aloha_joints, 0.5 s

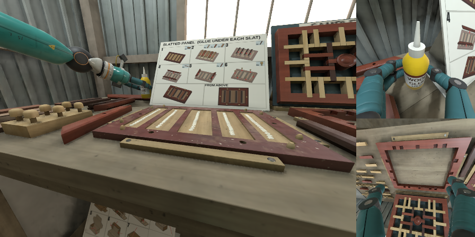R joints 126 116 -59 134 107 -102 -42, 370 -371 202, 29 -17 -94, 2 98 -17, 126, tips 0 -75 146, 12 74 147, -12 74 147. L joints 93 93 -78 101 -84 1 -92, 683 303 73, 81 -46 -36, -50 -87 -1, 39, tips 0 28 145, 12 -28 146, -12 -29 146. Torso joints 348. Base. Head 14 17. Camera 181 23 94, 93 23 -30, 25 -97 0
[1.617, 1.627, -1.364, 1.760, -1.473, 0.020, -1.601, 0.31, 0.000, 0.028, 0.145, 0.012, -0.028, 0.146, -0.012, -0.029, 0.146, 2.199, 2.033, -1.037, 2.335, 1.876, -1.786, -0.737, 1.00, 0.000, -0.075, 0.146, 0.012, 0.074, 0.147, -0.012, 0.074, 0.147, 0.348, 0.000, 0.000, 0.000, 0.248, 0.300]

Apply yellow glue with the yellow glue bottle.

[1.846, 1.602, -1.719, 1.754, -1.305, -0.121, -1.742, 0.19, 0.000, 0.019, 0.143, 0.012, -0.021, 0.145, -0.012, -0.020, 0.144, 2.246, 2.032, -1.089, 2.340, 1.869, -1.787, -0.735, 1.00, 0.000, -0.075, 0.146, 0.012, 0.074, 0.147, -0.012, 0.074, 0.147, 0.349, 0.000, 0.000, 0.000, 0.249, 0.300]
